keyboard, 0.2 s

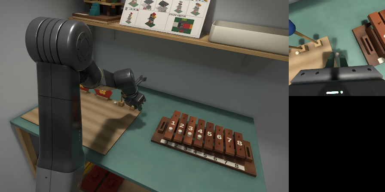R 13 512 735, 29 88 37, 79 0 -62, 16. Base. Camera 606, 5 51 86, 100 -9 0

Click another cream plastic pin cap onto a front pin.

> d42 r5 s25 e2 x16
